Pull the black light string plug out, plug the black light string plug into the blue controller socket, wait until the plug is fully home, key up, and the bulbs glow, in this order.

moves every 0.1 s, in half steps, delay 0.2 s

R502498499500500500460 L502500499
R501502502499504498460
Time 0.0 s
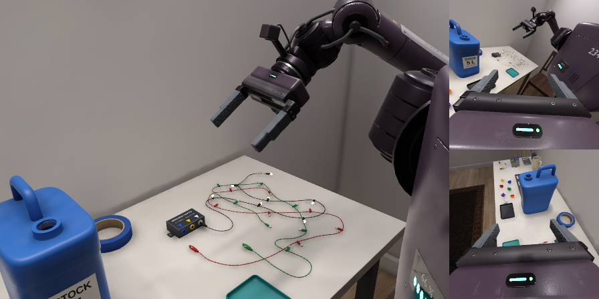C525 R505565401431558457445496583110e617559405 L493562282526518595594472480110e539572177

R499508504499510498460
R499514509498518494500
R496522514499528490500
R494532519499534490460
R493540523499536490460
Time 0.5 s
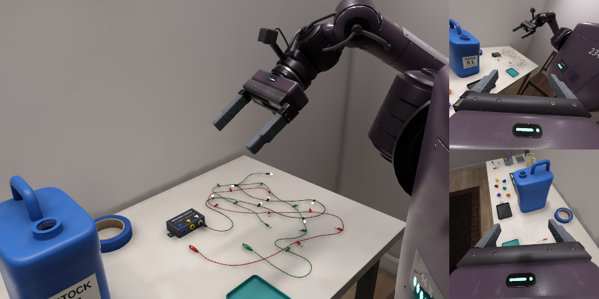C525 R505568403429560464454499589096e617560404 L493562282526518595594472480110e539572177

R491548529499536490460e504508492
R490556533499534490464e501508496 L502498499
R487562536496534489500
R487566536498536488500
R488566538499536490500
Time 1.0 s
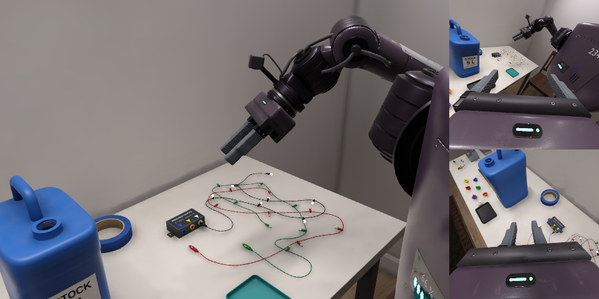C525 R502581410427567487485504599024e619562401 L492562282526518595594472480110e539573177

R489566536499534490500e488498515
R489566536498534488500e481500524
R487566536498536488500e475492532
R485566537499536490500e469492534
R487566536499534490500e462492537
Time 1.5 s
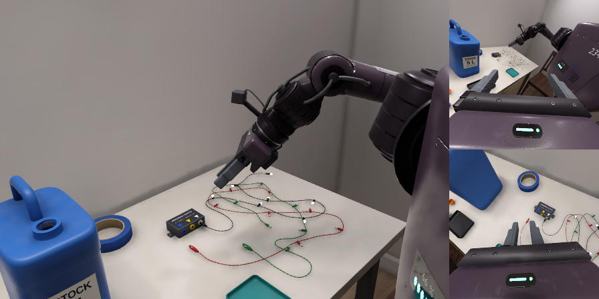C525 R498600421434575508519506598024e616561405 L493562282526518595594472480110e539572177

R487564534499534490500e455490541
R488562532498536488500e444490547
R488556527498536488500
R490548525499534490500
R493538522499532490500
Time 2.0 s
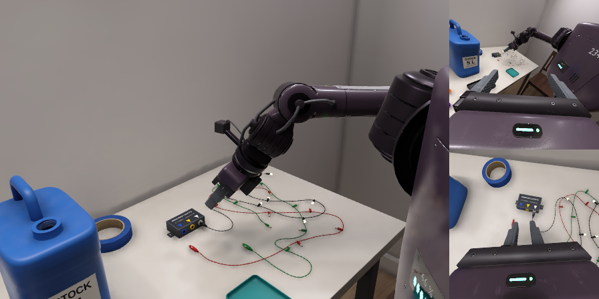C525 R493618430448581526551504586024e606558416 L492562282526518595594472480110e539572177

R495530515499528490500
R497522510499522492500
R498514507499514496500
R501506504499508498500
hold
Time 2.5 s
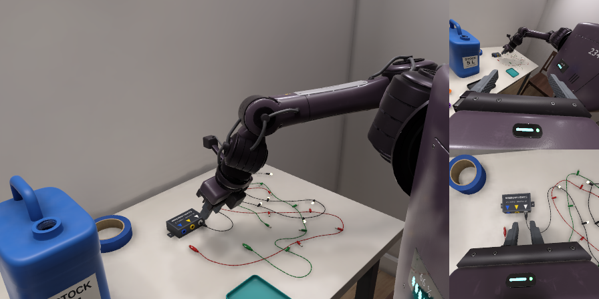C525 R491628435464586537572500570024e589554426 L492562282526518595594472480110e539572177

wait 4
R501498497
hold
hold
hold
R500504500
R499508503e496506501
R498516507
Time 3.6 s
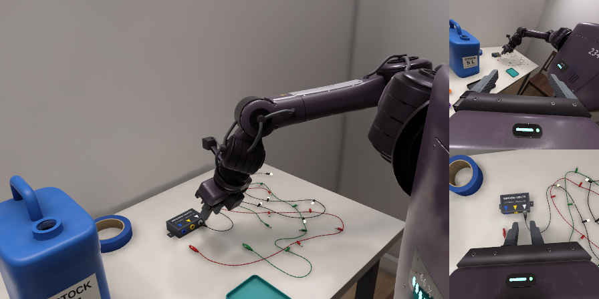C525 R491628435465586537573500568024e587553427 L492562282526518595594472480110e539572177

R496524512
R492530513
R490532514
R490530514
R491524512e475486507
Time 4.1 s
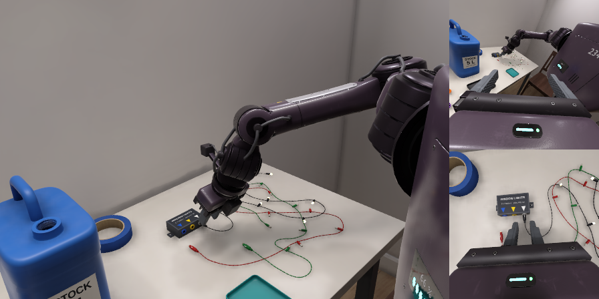C525 R489634438465586537573500568024e585553428 L492562282526518595594472480110e539573177

R494516506e479486507
R497510503e487492505
hold
hold
hold
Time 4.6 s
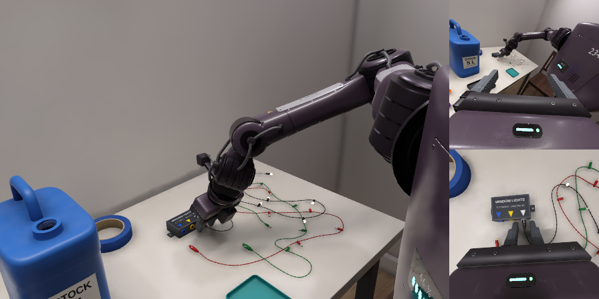C525 R487640441465586537573500568024e580550429 L492562282526518595594472480110e539572177

R500498500500500500476
hold
R501498497
hold
hold
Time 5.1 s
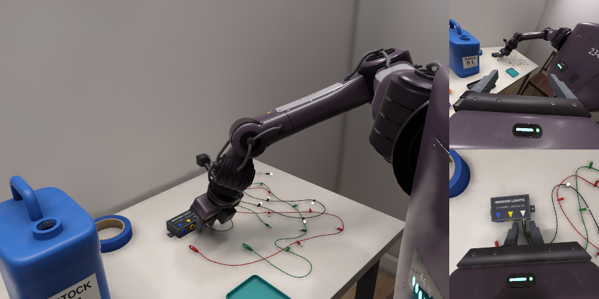C525 R487641441465586537573500568024e580550429 L492562282526518595594472480110e539572177

hold
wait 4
R505498496
R508498493
R512498487
R515498482500500500500
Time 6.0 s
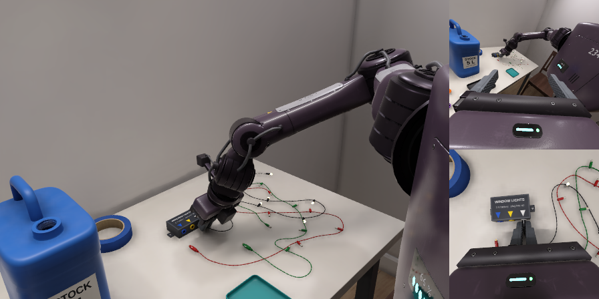C525 R487641441465586537573500568006e580550429 L492562282526518595594472480110e539572177

R516496480
R510496480
R500494481
R488494479
R479494476
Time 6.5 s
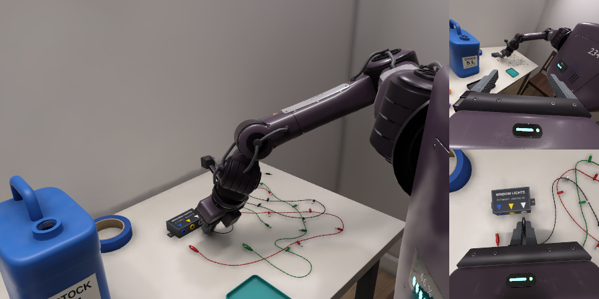C525 R489640437465586537573500568006e582550429 L493562282526518595594472480110e539572177

R474496475
R473500478
R474502481
R481504488
R488504496
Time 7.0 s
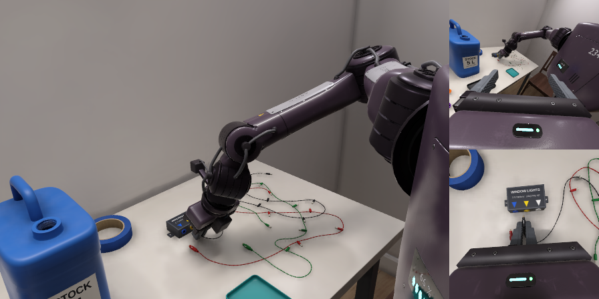C525 R483640431465586537573500568006e573549431 L492562282526518595594472480110e539572177

hold
hold
hold
hold
R499498503
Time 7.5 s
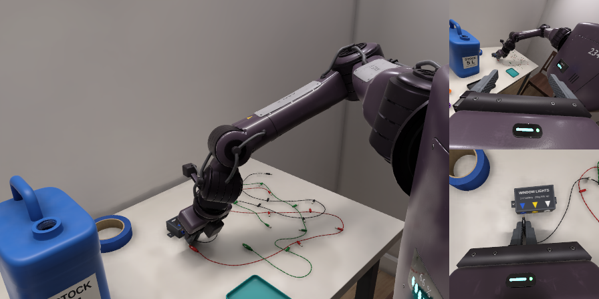C525 R480641430465586537573500568006e568548432 L492562282526518595594472480110e539572177

R496498506
R494498506
R494498506
R493498509
R493498509
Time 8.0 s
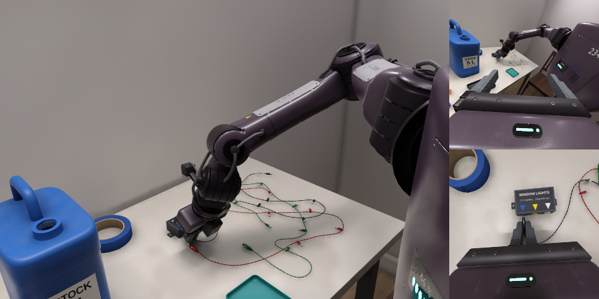C525 R479641431465586537573500568006e567548432 L492562282526518595594472480110e539572177

R491498510
R489498512
R489498512
R491498510
R489498512
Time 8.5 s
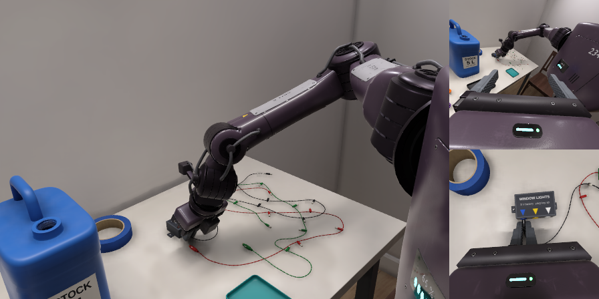C525 R478641432466586537573500568006e566547432 L493562282526518595594472480110e539572177

hold
hold
R495498504
R502498499501502504518
R501498497
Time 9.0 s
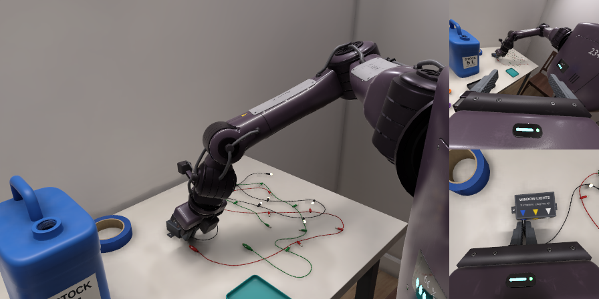C525 R478641432466587537573500569006e565547432 L493562282526518595594472480110e539572177

hold
hold
hold
hold
R504496499
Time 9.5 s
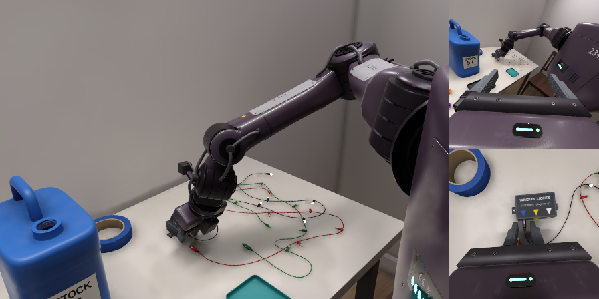C525 R477641432465586537573500568024e566547432 L492562282526518595594472480110e539572177

R507488495
R509476490500500500540
R515460482500500500540
R522442478502500499540
R527426474502500499540
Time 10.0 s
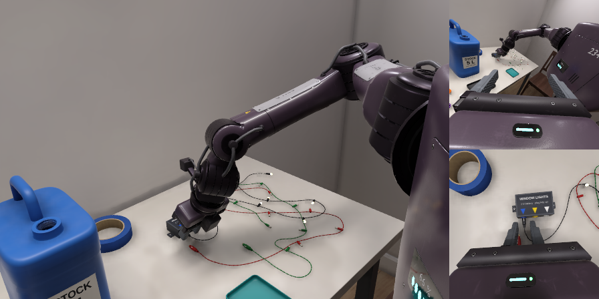C525 R479637431465586537573500568024e568548432 L492562282526518595594472480110e539572177

R528418471500500500540
R525422474500500500540
R521434480500502500538
R514452485
R509470490
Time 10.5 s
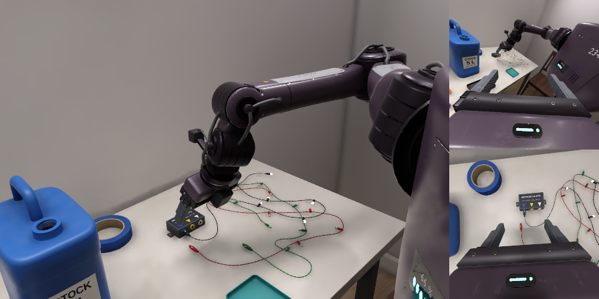C525 R485617424464586538573500568093e576549430 L493562282526518595594472480110e539572177

R504484494
hold
hold
hold
hold
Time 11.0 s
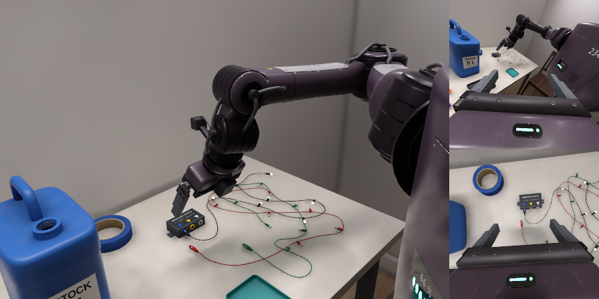C525 R487612422465586538574500568110e575549430 L492562282526518595594472480110e539572177

hold
hold
hold
hold
hold
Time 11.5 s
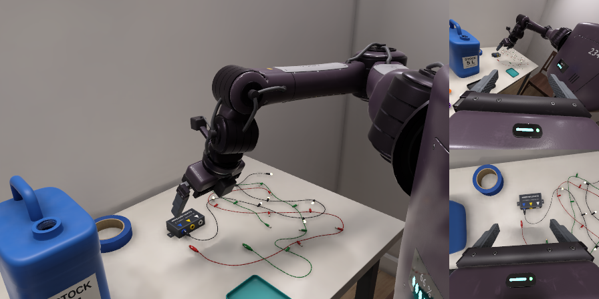C525 R487612422465586538574500568110e575549431 L492562282526518595594472480110e539572177

hold
hold
hold
hold
hold
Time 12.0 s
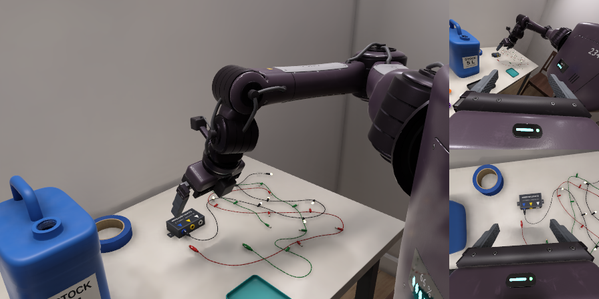C525 R487612422465586538574500568110e575549431 L492562282526518595594472480110e539572177

hold
hold
hold
hold
hold
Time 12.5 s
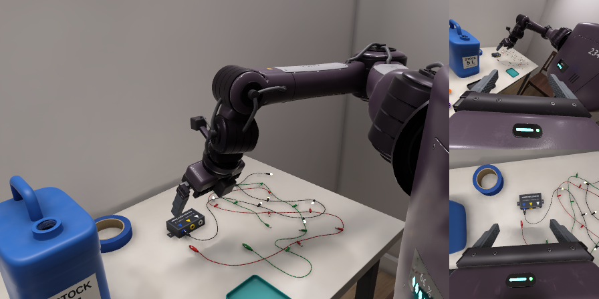C525 R487612422465586538574500568110e575549431 L492562282526518595594472480110e539572177

done
